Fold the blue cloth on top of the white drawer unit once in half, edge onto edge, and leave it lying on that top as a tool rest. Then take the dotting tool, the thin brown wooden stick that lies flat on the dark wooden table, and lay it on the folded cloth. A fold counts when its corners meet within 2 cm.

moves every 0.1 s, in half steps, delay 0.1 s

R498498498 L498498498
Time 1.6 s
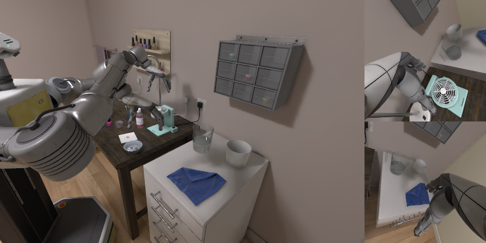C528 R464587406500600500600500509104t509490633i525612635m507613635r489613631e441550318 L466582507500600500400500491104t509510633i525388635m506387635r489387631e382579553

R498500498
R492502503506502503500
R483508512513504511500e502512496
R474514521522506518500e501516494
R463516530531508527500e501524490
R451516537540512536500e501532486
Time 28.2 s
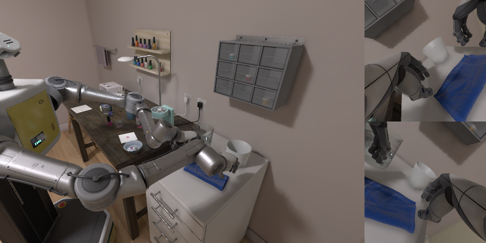C528 R550638396520596520567472569032t515526634i525575636m507575636r489575631e444595335 L520636432529595514414532460030t515473635i525426635m506426636r489426631e432596488

R438478418493508511500 L428434519493522527500
R437478416493508513500 L428434519493522527500
R437478416493508513500 L429438517491522527500e485456556
R437478416491508511500 L433442517493520527500e486460546
R439478416491508511500 L447454513494516521500e489468533
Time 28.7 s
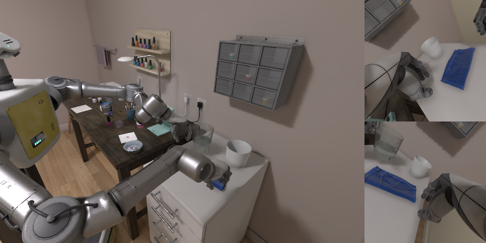C528 R534632375513598512574482565032t515526634i525575636m507575636r489575631e436595307 L501620436510600503403510476030t515473635i525426635m506426636r489426631e428586505

R439478416491508511500 L463468510496510517500
R439480416491508513500 L480484504497506510500
R439478416491508513500 L492492503
R442478419493508511500
R447480427493508511500
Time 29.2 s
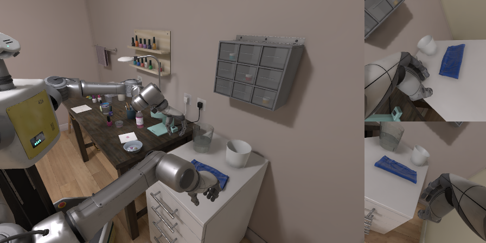C528 R519627353505600504579494560032t515526634i525575636m507575636r489575631e424589288 L495614438500600500401500483030t515473635i525426635m506426636r489426631e426581511

R458484442493506509500
R472486461495504507500
R484492481
R493496495
hold
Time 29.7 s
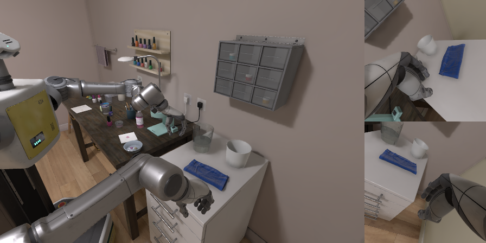C528 R511625341500600500582500557032t515526634i525575636m507575636r489575631e417584278 L495614438500600500402500483030t515473635i525426635m506426636r489426631e426581511

hold
hold
hold
R500498502
hold
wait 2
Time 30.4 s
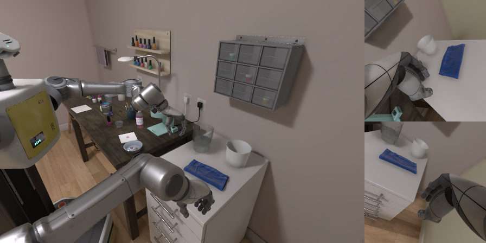C528 R511625341500600500582500557032t515526634i525575636m507575636r489575631e417584279 L495614438500600500402500483030t515473635i525426635m506426636r489426631e426581511

R512502523502504496500t501504500i500496500m500496500r500496500
R527508546501512492500t501505500i500495500m500494500r500495500
R543514570503518490500t501505500i500495500m500494500r500495500
R553516585505522485500t501504500i500494500m500494500r500495500 L498498504
R558520595504524483500t501503500i500495500m500494500r500495500
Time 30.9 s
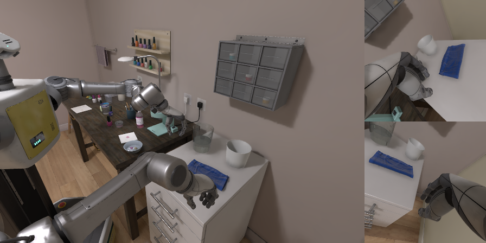C528 R518627351505600502587495550021t515532634i525569636m507569636r489570631e421588284 L495614438500600500402500483030t515473635i525426635m506426636r489426631e426581511

R558520599504526481500t501503500i500494500m500494500r500495500
R560520599504526481500t501504501i500494500m500494500r500495500
R560522599504526481500i500494500m500494500r500495500e546542602
R560522599504526483500t501505500i500494500m500494500r500495500e541540611
R560522599504524481500t501506500i500494500m500495500r500495500e536540619
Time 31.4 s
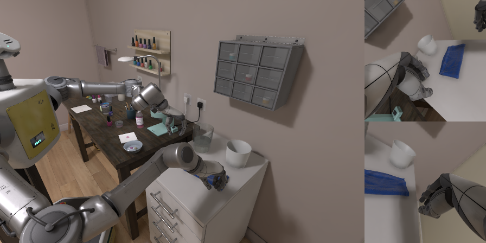C528 R534633376519598503594481529007t516537635i525560636m507559636r489562631e433600306 L495614438500600500402500483030t515473635i525426635m506426636r489426631e426581511

R558524597504524481500t501506499m500497499r500495500e530536626
R557524593504524481500t501506499r500496500
R554530581504524483500t500502499i500498499m500499499
R547538568505522485500t500506498i499495498m500498499
R537538551503516488500t501510496i498493497m500496499
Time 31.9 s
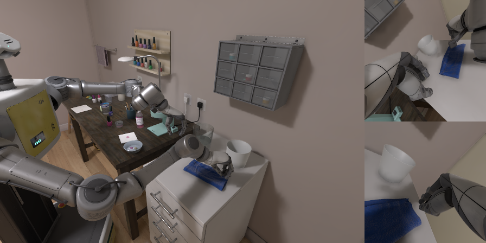C528 R550640399532595501595468508000t517543634i525555636m507555635r489556632e441607336 L495614438500600500402500483030t515473635i525426635m506426636r489426631e426581511

R525532534501512490500t501509497m500497499 L498498498
R514516515501508492500t500502499i500498499m499500500
Ri500498499
hold
R498498498
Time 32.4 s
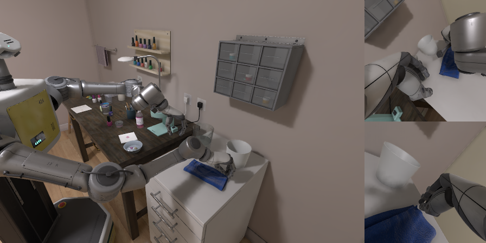C528 R555646405537593500593463500000t517544633i525555635m506554635r489556631e440609352 L495614438500600500402500483030t515473635i525426635m506426636r489426631e426581511

hold
R498500500
R498508498500500504500
R498516496501500508500
R498518496499500508500
R500516500
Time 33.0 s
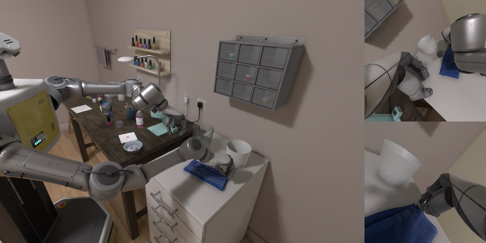C528 R555648404535594500594465500000t517544633i525555635m506554635r489556631e440609353 L495614438500600500402500483030t515473635i525426635m506426636r489426631e426581511

R504514502500500502500
R508512501t500505499i499496499m501499500r500496500
R508510501t501510497i498493498m500497499
R508508503t501513496i498491497
R504508502t501512496
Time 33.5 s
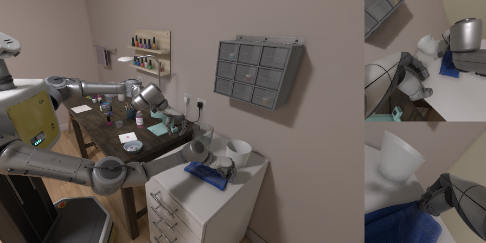C528 R557652405532595500595468500000t518545633i525554636m506554635r489553632e440608359 L495614438500600500402500483030t515473635i525426635m506426636r489426631e426581511

R500510500t501511496m500497499
R498508498t501510496
R498504498t501510496m500496498
R496486496t501510496
R491464493500498502500t501510496
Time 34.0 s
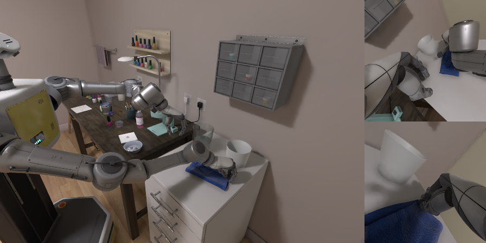C528 R558653405533594500594467500000t518547633i526555636m506552635r489552631e440607362 L495614438500600500402500483030t515473635i525426635m506426636r489426631e426581511

R476446478501494506500t501510496e510490435
R458438464499488508500t501510496e509490407
R456448460499488510500t501510496
R465460469501490508500t501510496
R478480484501494506500t501510496i497492496m500499499r500504500
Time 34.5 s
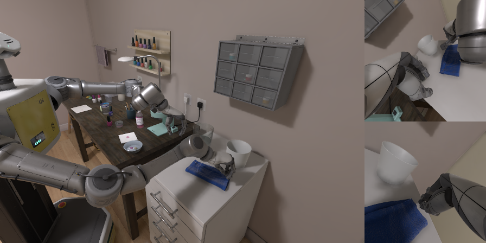C528 R552642400528596501596472506000t518547633i526555636m506552634r489552631e442606344 L495614438500600500402500483030t515473635i525426635m506426636r489426631e426581511

Rt501510496
Rt501510496
Rt500502499i499495498m500501500
Rt500499500i500497499
Rt500499500
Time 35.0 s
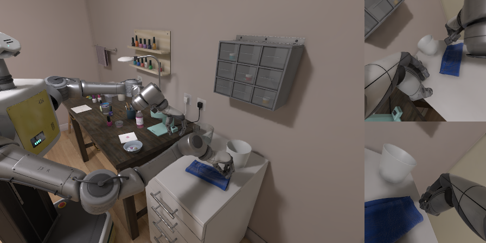C528 R550640398526597502596474508000t518546633i525556636m506553634r489555631e442605340 L495614438500600500402500483030t515473635i525426635m506426636r489426631e426581511

R498498498
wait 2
R498498498 Lt500501500i500498501m500501499
Lt499508501i499489502m499509494r500505498
Lt496522501i496475502m499521476r499523484
Lt495531499i495468499m500522460r500529465
Lt496528497i494475496m501513459r501523451
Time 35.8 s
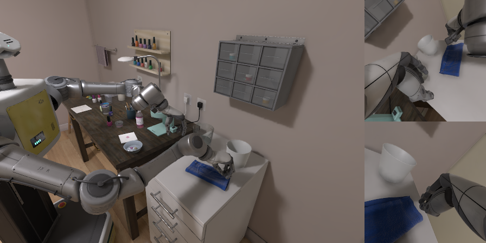C528 R550640397526597502596474508000t518545633i525556636m506553634r489556631e442605340 L495614438500600500402500483046t512488636i522407638m505444618r488443620e426581511

Li495487496m501505472r501509463
Li497495498m501501488r500501482
Lm500501495r500500494
Lr500499495
Lt500499501i500502501
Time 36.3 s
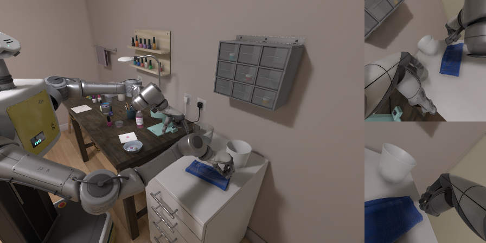C528 R550640397526597502596474508000t518545633i525556636m506553634r489556631e442605340 L495614438500600500402500483074t509510633i517387634m506453581r489458575e426581511

R491494489500496502500 L495492511499506494500t501493501i500510502r500499498
R483488470498492504500 L489484527496514484500t502490501i500513501
R471482447497486506500 L482476544496522476500t502488500i500513500
R459476430497482508500 L481474550495524472500t502489500i500510498
R454474416497478512500 L481474550495526472500t502490497i500509495
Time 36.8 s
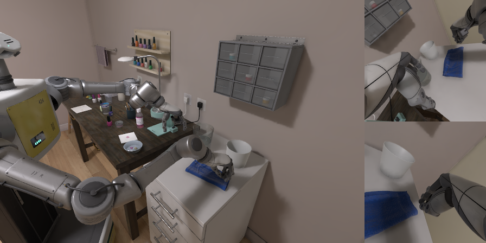C528 R546637390523597502596477516000t518545633i525555636m506553634r489556631e441605332 L493611444512599498401512494053t511498634i517403635m506453581r489457572e421582519

R451474410497476514500e480468401 L479476550493526473500t502490493i499510492
R451474408495476515500 L479476552493526473500t503490490i500509490
R451472408495476513500 L477478552495526472500t502491491i500509493
R451470410497476514500 L475478553495526472500t502491495i501509497
R449472409497476514500 L473480551493526475500t501492498i501510499
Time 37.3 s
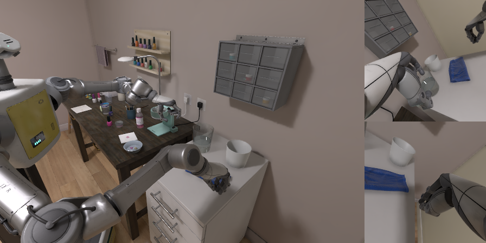C528 R532631365511599502592489538000t518545633i525555636m506553634r489556631e432597302 L488604458537592487409538517027t515480622i517421623m506453581r489457572e398585542

R451472412495476515500 L473482551493526475500t501494500i501511500
R454474416495478513500 L473484553493526473500t501496500i501505500e409502551
R463478431497482510500 L467484557492524477500t501496500i501504500
R471484449499486508500 L462482566489520487500
R483490470499492506500 L453482577485518493500t501496500
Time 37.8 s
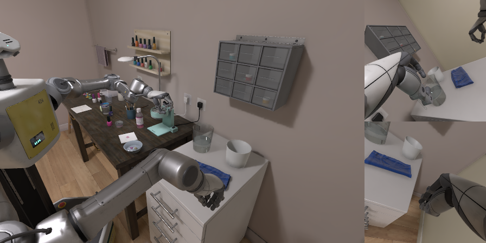C528 R522625347502600500585498552000t518545633i525555636m506553634r489556631e426590289 L482600470550583474423556531015t516473622i518430624m506453580r489457572e379585554

L442482588481518496500t501495500
L433486591480520498500t500499500
L429488591480520498500t500497499i500505499m500500499r500500499
L426492590480520498500t500499500i499501500m501500500r500499500
L424494588480520498500t500497500i500502500
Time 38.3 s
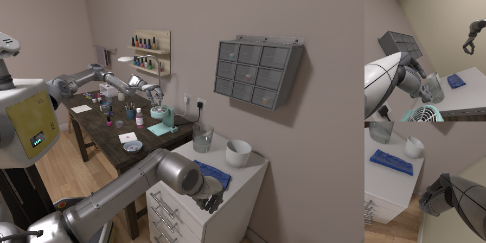C528 R521625345500600500584500554000t518545633i525555636m506553634r489556631e424588287 L466596492547575453431564535009t517468622i519433623m506453580r489457571e350570562

L422494586480520498500t500499501i500499501
L422496586480522498500i500499500
R498498498 L426496588480522498500m499500500r500501500
L429498593480520498500
L433500597484518500500
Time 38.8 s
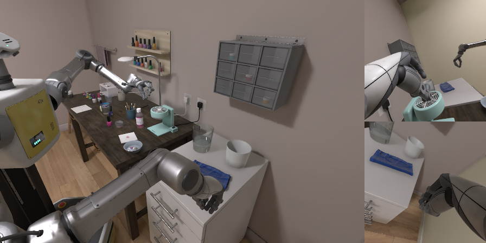C528 R521625345500600500584500554000t518545633i525555636m506553634r489556631e424588287 L447594513538564433440572535008t517467623i518432623m507453580r489457572e335549559

L438504601488518501500
L444506602498514502500
L450508601512508503500
L456508601522504504500
Rt500501500 L464512602527504505500
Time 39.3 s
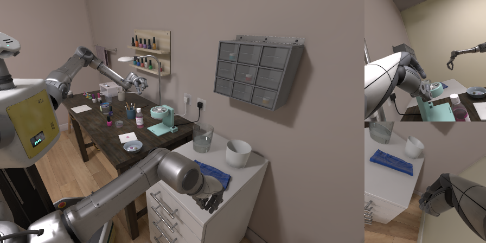C528 R521625345500600500584500554000t518545633i525555636m506553634r489556631e424588287 L433595539530564429444572541008t517467623i518432623m506453580r489457572e335544557

L470518603527504505500
L472524605527502505500
L476528603526502503500
L479534596526502503500
L484542586527500507500
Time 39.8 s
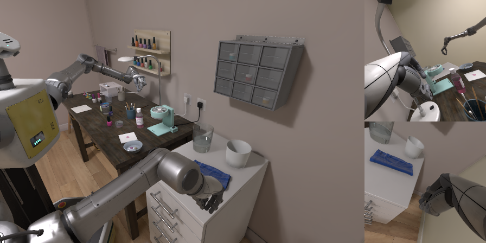C528 R521625345500600500584500554000t518545633i525556636m506553634r489556631e424588287 L425602566526579445444559558008t517467623i518432623m506453580r489457572e334556561

L487544576529496511500
L490542563532492515500
L491542555532490517500
L493546551532488519500
L495550549532488519500
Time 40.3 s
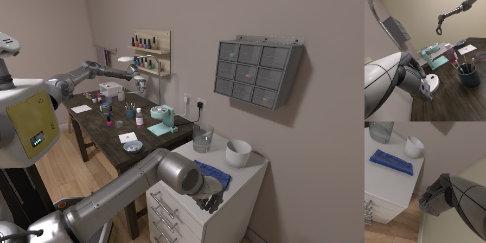C528 R521625345500600500584500554000t518545633i525556636m506553634r489556631e424588287 L422614585517593468435535567008t517467623i518432623m506453580r489457572e339566562

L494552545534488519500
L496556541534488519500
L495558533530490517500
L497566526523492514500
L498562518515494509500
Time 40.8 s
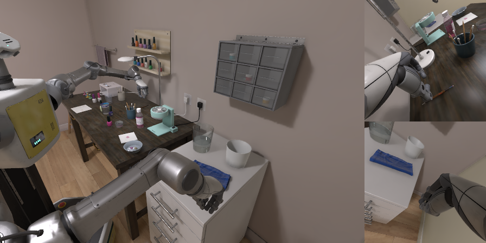C528 R521625345500600500584500554000t518545633i525556636m506553634r489556631e424588287 L421629597503600495425505566008t517467623i518432623m506453580r489457572e341567562

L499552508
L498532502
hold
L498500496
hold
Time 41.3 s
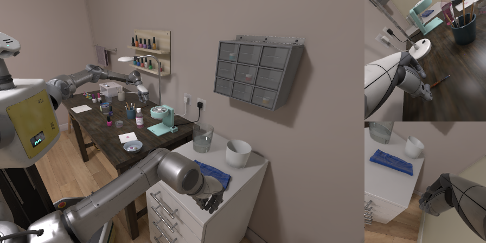C528 R521625345500600500584500554000t518545633i525556636m506553634r489556631e424588287 L421640599500600499424500565008t517467623i518432623m506453580r489457572e343572562

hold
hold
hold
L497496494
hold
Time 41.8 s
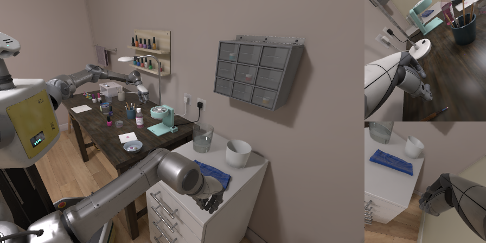C528 R521625345500600500584500554000t518545633i525556636m506553634r489556631e424588287 L421640599500600499424500565008t517467623i518432623m506453580r489457572e343572562

L498496496
hold
hold
L492500521504492500500
L484502546508484499500
L479504568510476501500
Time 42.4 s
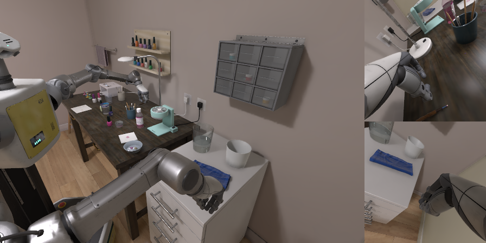C528 R521625345500600500584500554000t518545633i525556636m506553634r489556631e424588287 L420640602500600501421499562008t517467623i518432623m506453580r489457572e342572562

L478504579510474501500
L483502568510476501500
L487502550508482499500
L490498525506490499500
hold
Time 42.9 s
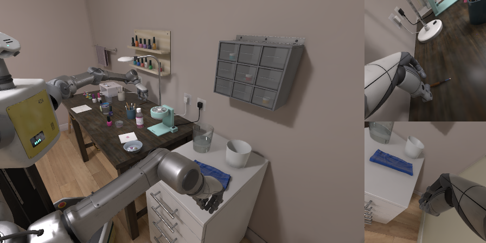C528 R521625345500600500584500554000t518545633i525556636m506553634r489556631e424588287 L415641619499600508411496546008t517467623i518432623m506453580r489457572e345577562

L498496498
hold
L500500498
L500514498
L502526498
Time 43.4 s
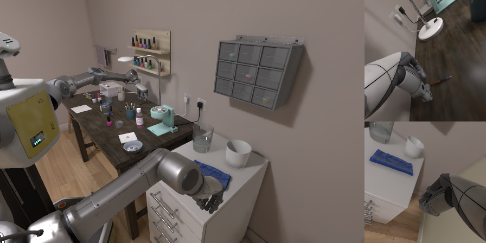C528 R521625345500600500584500554000t518545633i525556636m506553634r489556631e424588287 L416642619499600509411495545008t517467623i518432623m506453580r489457572e345577562

L502530498500502500500
L500526498
L498522496
L498518496
L498510496
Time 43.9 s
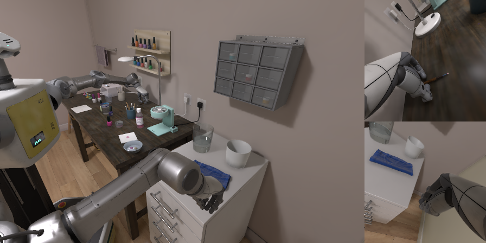C528 R521625345500600500584500554000t518545633i525556636m506553634r489556631e424588287 L416649619499600508411495546008t517467623i518432623m506453580r489457572e347582562

hold
hold
L496500498t501498499i500500501
Lt501494500i500503502
Lt501495500i500503501
Lt501495500i500504501
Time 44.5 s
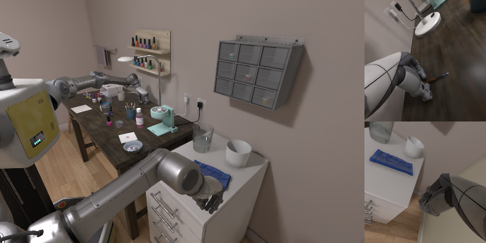C528 R521625345500600500584500554000t518545633i525556636m506553634r489556631e424588287 L416649619499600508411496546003t517463622i519433623m506453580r489457572e348583562

Lt501495500i500505500
Lt501495500
Lt501495500i501505500
Lt501496500
Lt500499500i500501500
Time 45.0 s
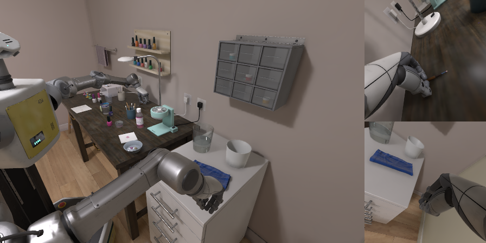C528 R521625345500600500584500554000t518545633i525556636m506553634r489556631e424588287 L416649619499600508411495546000t518457623i519438624m506454580r489457572e348583562

Lt500496498i500503498m500499498r500499498
Lt500495498i500504498m500500496r500500497
Lr500500497
L498498498m500500497r500500497
L498492498m500500497r500500497
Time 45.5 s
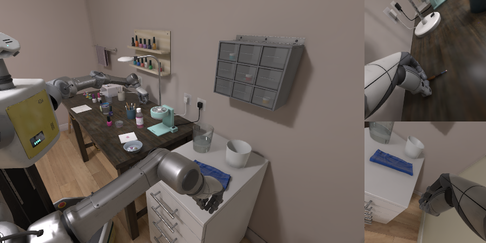C528 R521625345500600500584500554000t518545633i525556636m506553634r489556631e424588287 L416649619499600508411495546000t519456622i519438623m507453576r489457568e348583562

L498486498m500500497r500500497
L498480496i501505498m500500497r500499497
L498476496
L498468496m500499497r500499498
L498458498
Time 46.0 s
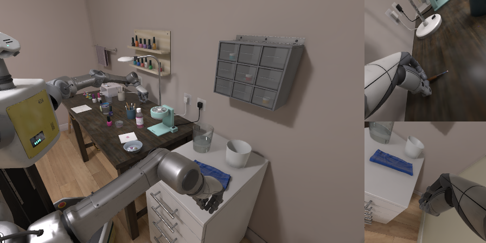C528 R521625345500600500584500554000t518545633i525556636m506553634r489556631e424588287 L416646619499600509411495546000t519456623i519439623m507453572r489456564e347581562

L498454498t501495498r500499498
L498458498
L498472496
L498488496
hold
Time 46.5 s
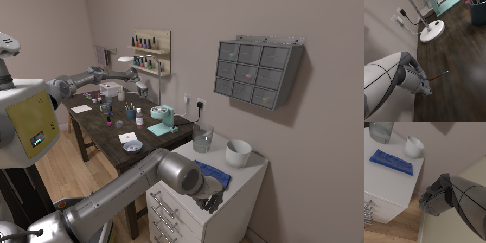C528 R521625345500600500584500554000t518545633i525556636m506553634r489556631e424588287 L416637619499600509411495546000t519456623i519439623m507452570r489454562e346575562

hold
L500484476492502501500
L501470454482506502500
L502454434474510503500
L504448417468512503500
Rt500502500i499497499 L505444409464514504500
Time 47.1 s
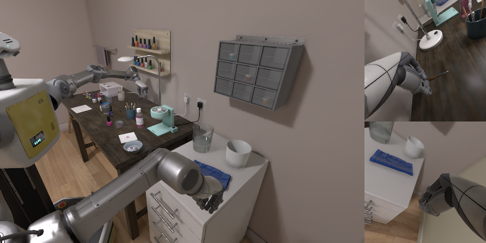C528 R521625345500600500584500554000t518545633i525556636m506553634r489556631e424588287 L417632611498600498413499550000t519456623i519439623m507452570r489454562e345572562

Rt500502500 L505444405460514506500
Rt500501499 L507446405460514506500
Rt500501499 L509446405462514504500
L509446405464514498500
Rt500501500 L510448401465512489500
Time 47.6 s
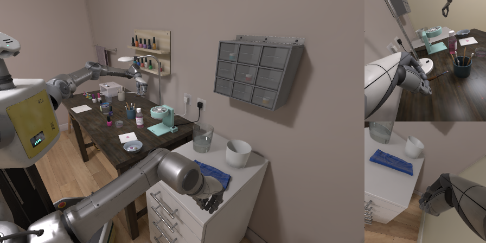C528 R521625345500600500584500554000t518545633i525556636m506553634r489556631e424588287 L419619587492594468420513558000t519456623i519439623m507452570r489454562e344567562

L510450399466510483500
L512450396468508477500
L514452398469506475500
L516454396469506473500
L518458396469506473500
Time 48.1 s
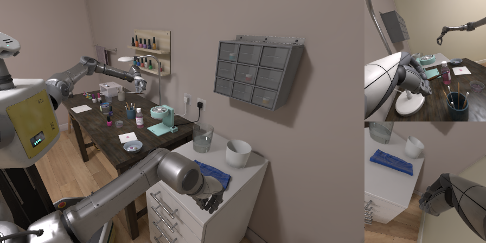C528 R521625345500600500584500554000t518545633i525556636m506553634r489556631e424588287 L423606560501583444429540558000t519456623i519439623m507452570r489454562e337558561

L522460395469506475500
L528464397469506475500
L534468396469504475500e505528506
L540474398478498478500e507526505
L548478397490490483500e508516503
